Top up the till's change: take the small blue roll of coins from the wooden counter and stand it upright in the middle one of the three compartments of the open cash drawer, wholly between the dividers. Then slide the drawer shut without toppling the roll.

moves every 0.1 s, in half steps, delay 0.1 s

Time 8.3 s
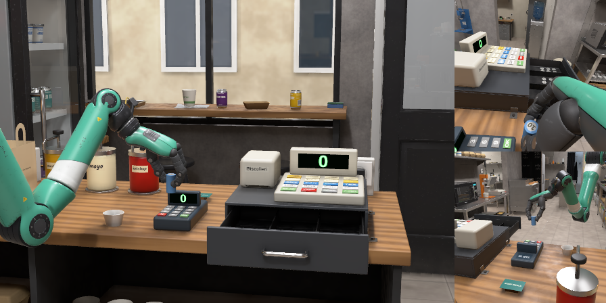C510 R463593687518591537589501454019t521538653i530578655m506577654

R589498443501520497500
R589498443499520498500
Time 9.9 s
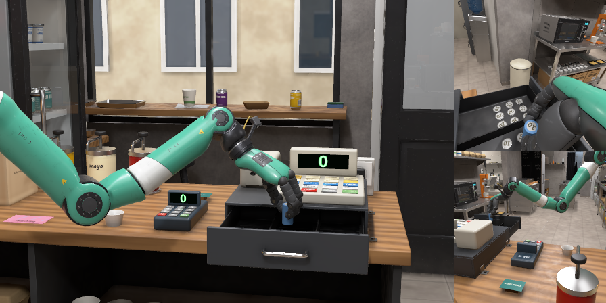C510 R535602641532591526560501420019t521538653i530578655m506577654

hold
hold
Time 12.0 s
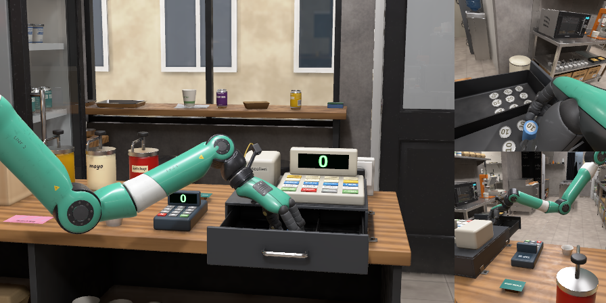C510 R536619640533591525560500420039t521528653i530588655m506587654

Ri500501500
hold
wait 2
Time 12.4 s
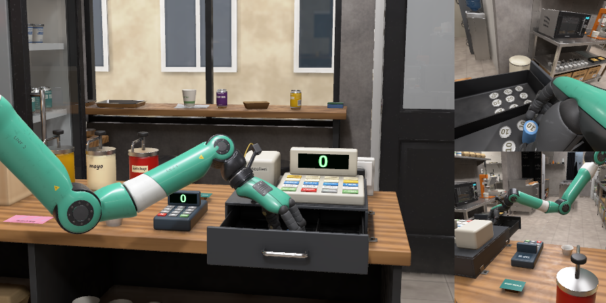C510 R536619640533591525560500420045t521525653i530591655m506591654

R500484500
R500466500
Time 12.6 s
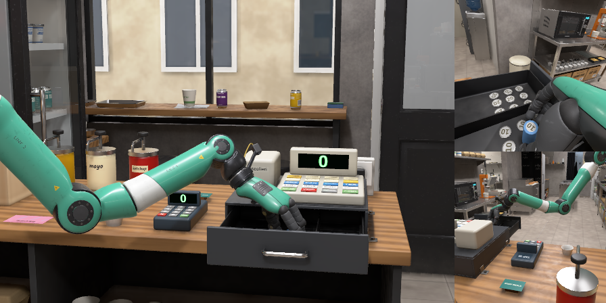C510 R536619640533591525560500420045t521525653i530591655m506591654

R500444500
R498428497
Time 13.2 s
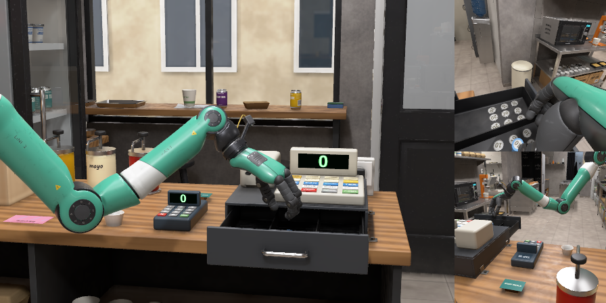C510 R531599635532591527565500424045t521525653i530591655m506591654

R429500422500468500500
R429502422498468501500
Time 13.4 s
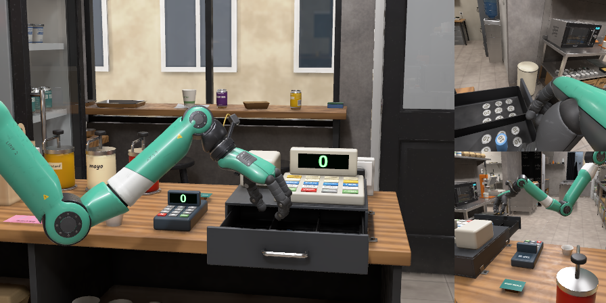C510 R525598629530591530570500429045t521525653i530591655m506591654

R427506423499468503500
R429516426501466502500
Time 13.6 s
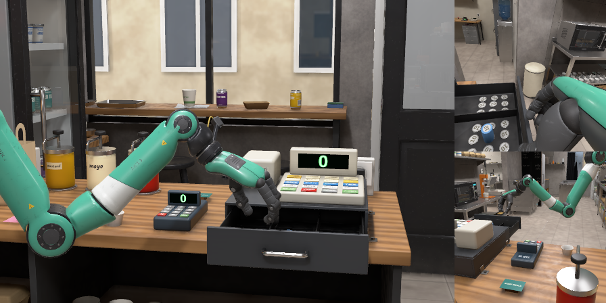C510 R515598618526591533580499441045t521525653i530591655m506591654

R445546447501466502500
R465574475499470503500
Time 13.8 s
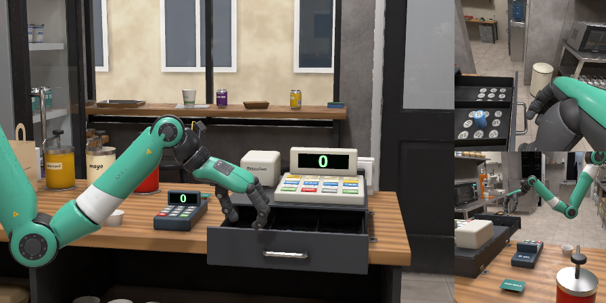C510 R508600611521591537587499451045t521525653i530591655m506591654

R484576505500476500500
R497560525500482500500
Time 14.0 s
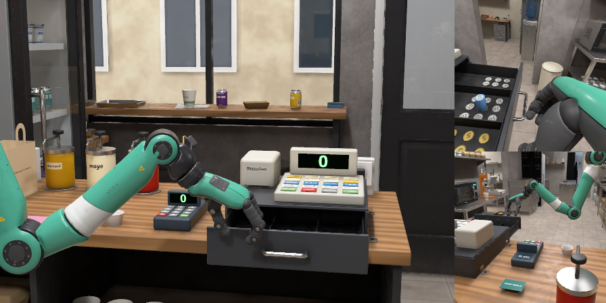C510 R505609610516591538592500461045t521525653i530591655m506591654

R505534535
R508512538502498499500
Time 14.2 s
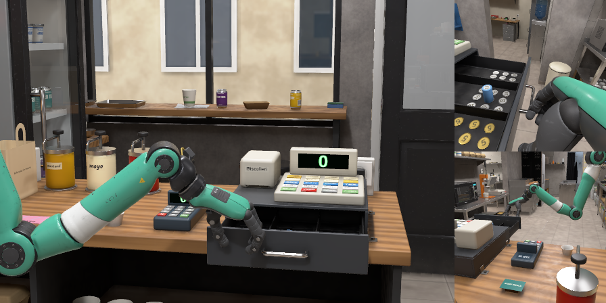C510 R505615613514591539594500467045t521525653i530591655m506591654

R508500542
R510500548
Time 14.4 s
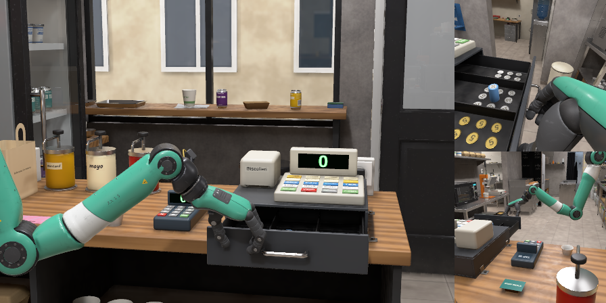C510 R505616617514591540594499467044t520526653i530591655m506591654

R511500562
R515500571502500499500t502499500
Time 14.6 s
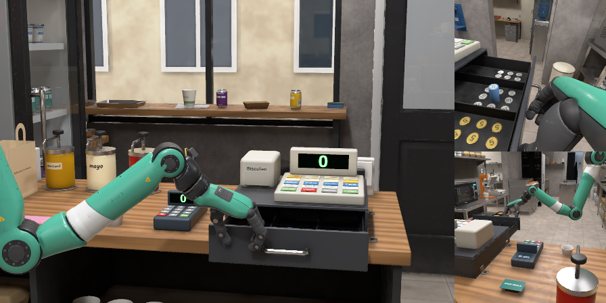C510 R506616623514591540594499467044t520526653i530591655m506591654

R515500576t503499500
R515498576
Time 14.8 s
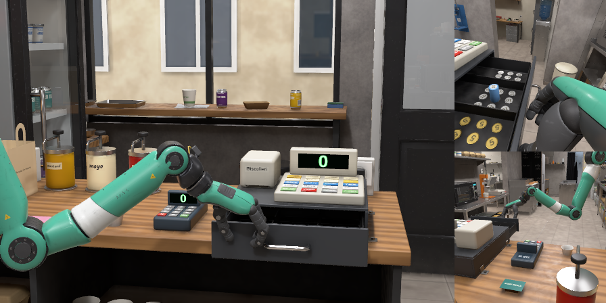C510 R508616629515590540594499467044t520526653i530590655m506591654

R515498576503500501500t503499501
R515500576t504499501
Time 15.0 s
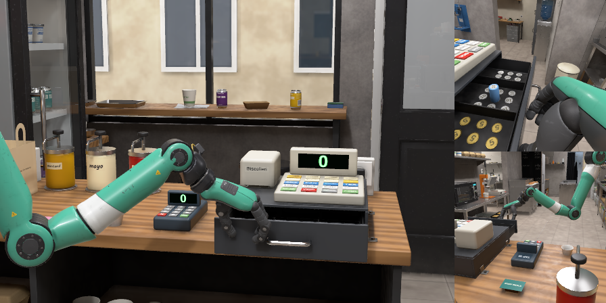C510 R510616639514590540594500467044t520526653i530591655m506591654

R515498576503500498500
R515498576
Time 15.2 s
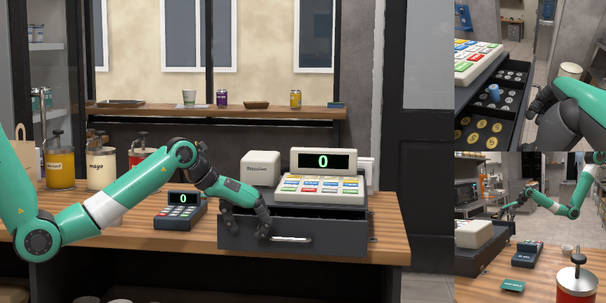C510 R511616645514590541594500467044t520526653i530591655m506591654

R513500572
R512500568t504498500
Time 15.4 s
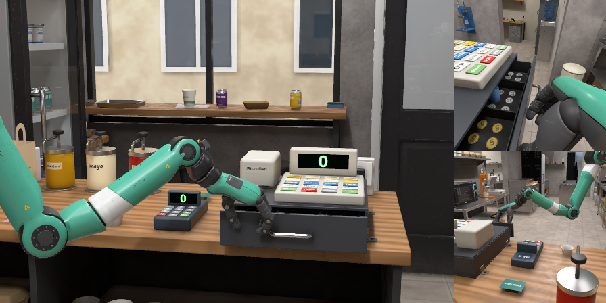C510 R513616656514590542595500467044t520526653i530591655m506591654

R510498557t504498500
R509498544
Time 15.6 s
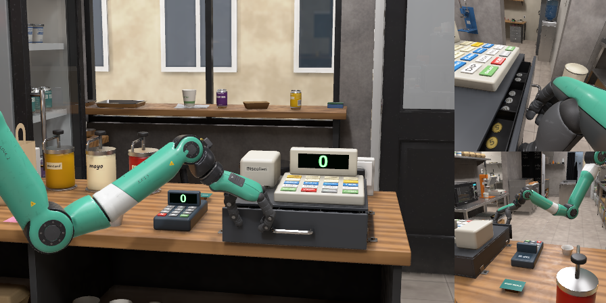C510 R514616663514590542595500468044t521526653i530591655m506591654

R506500532
R504500526
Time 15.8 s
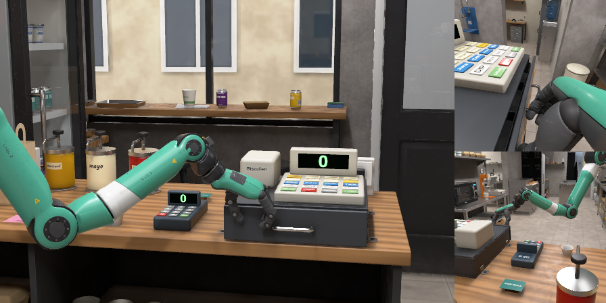C510 R515616666515590542595500467045t522525653i530591655m506591654

R504500521
R504500517
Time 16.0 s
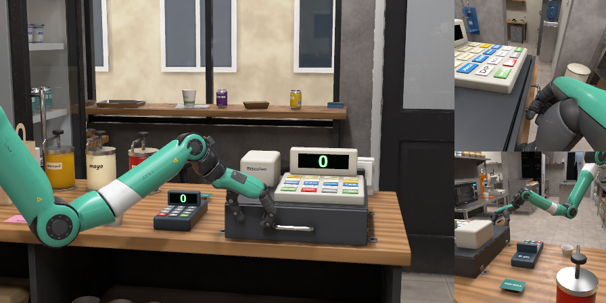C510 R516616670515590542595500467045t523525653i530591655m506591654

R502500511t502500500
hold
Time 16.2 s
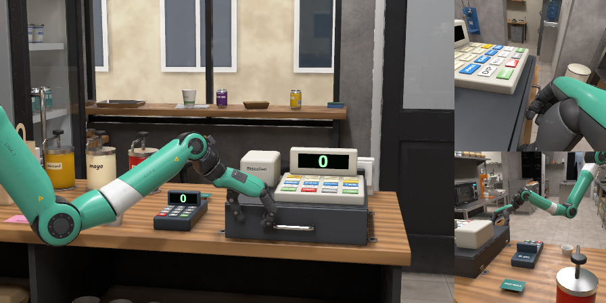C510 R516615671515590542595500467045t520525653i530590655m506591654

Rt504500501
Rt505500501
Rt505499501i500501500m500501500
R498498501t506499500
R498494494t506497500i500503500m500502500
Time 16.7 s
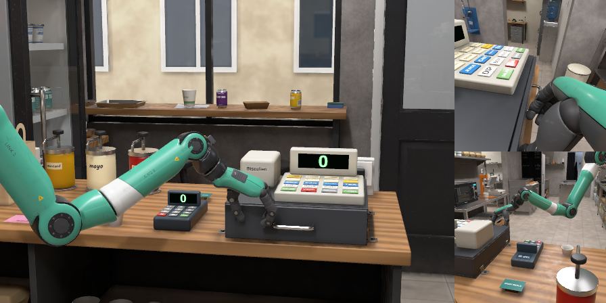C510 R516615671515590542595500467045t519525653i530590655m506591654

R497486481t506496500m500502500
R495480470t505496500i500502500m500502500
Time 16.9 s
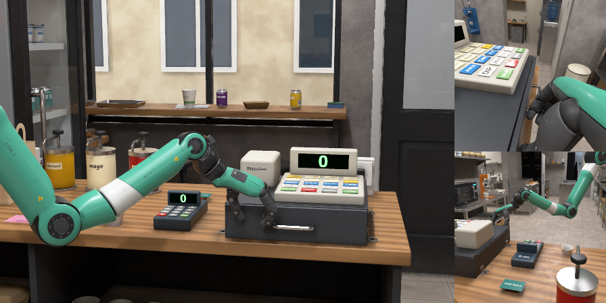C510 R516615670515590542595500467046t520525653i530591655m506592654

R491478460t499496500i500503500m500503500
R491474456t497498500m500503500
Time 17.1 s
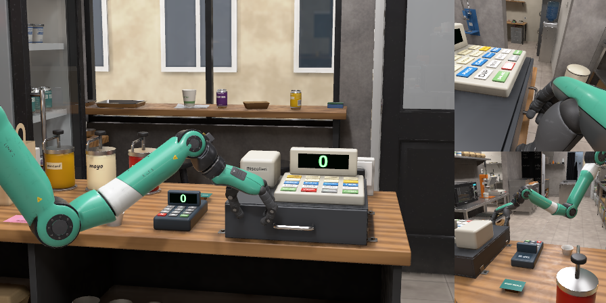C510 R515613668515590542595499467050t525522653i530593655m506593654

R491474456t496497500i500504500m500505500
R491474456m500503500
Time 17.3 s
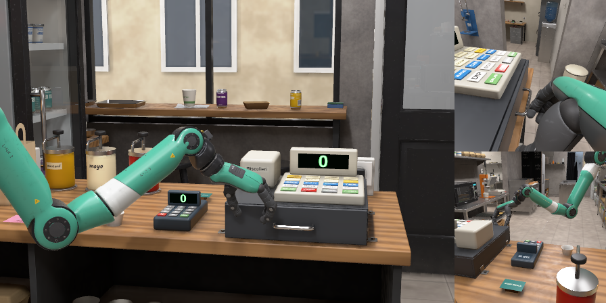C510 R514610662515589542594499467055t524520653i530595655m506595654

R491474456t499496500i500505500m500505500
R492474458t499498500i500502500m500501500
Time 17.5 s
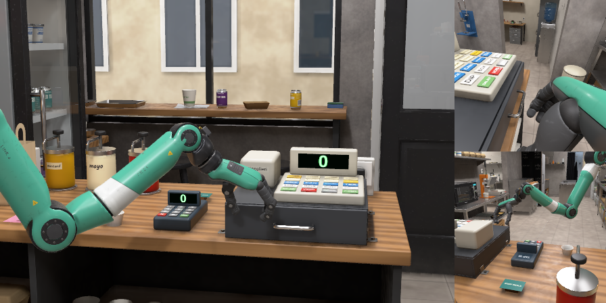C510 R513607657515589542594499467058t522519653i530597655m506598654

R492476462t500496500i500504500m500504500
R494480468t500498500i500502500m500502500
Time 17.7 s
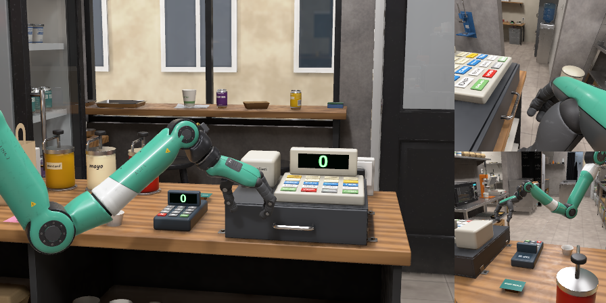C510 R512604653515589542594499467063t522517653i530600655m506600654

R498486478t500496500i500503500m500503500
R498490485i500502500
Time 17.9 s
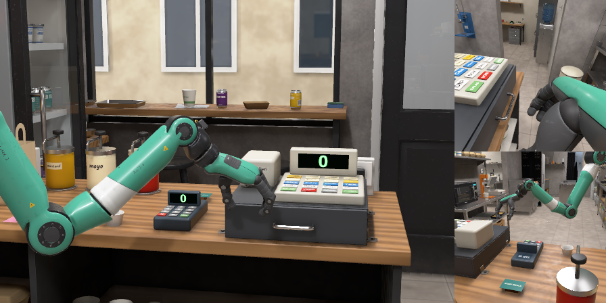C510 R512602650515589542594499467065t521516653i530601655m506601654

Rt500498500
hold
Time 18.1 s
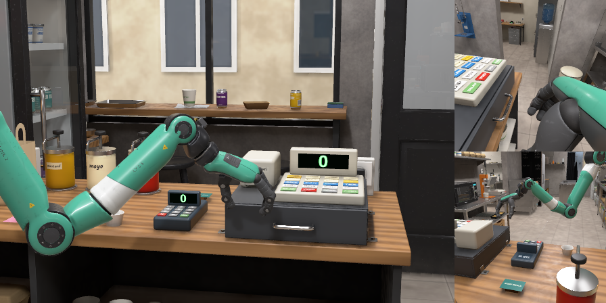C510 R511601647515590542594500467069t521513653i530602655m506602654

hold
hold
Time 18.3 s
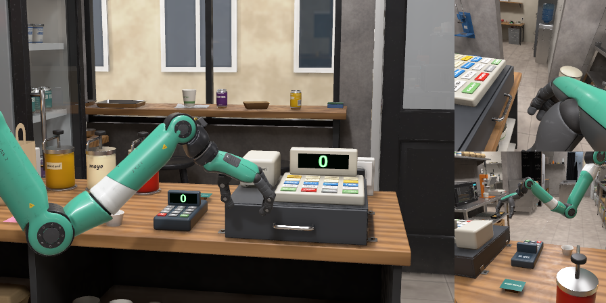C510 R511601647515590542594500467070t521513653i530603655m506603654

hold
hold
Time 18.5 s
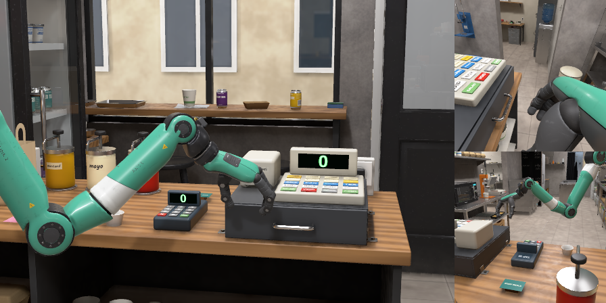C510 R511600647515590542594500467070t521513653i530603655m506603654

hold
hold
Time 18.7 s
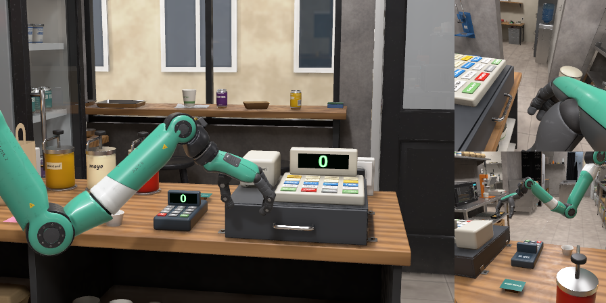C510 R511600647515590542594500467070t521513653i530603655m506603654

hold
hold
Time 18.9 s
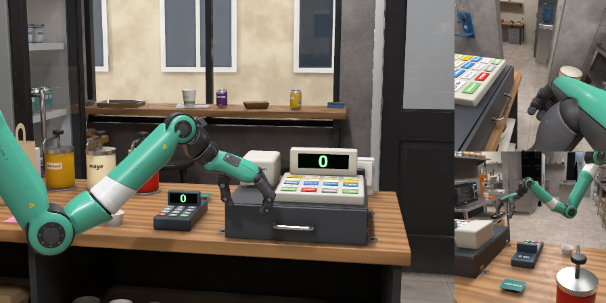C510 R511600647515590542594500467070t521513653i530603655m506603654

done
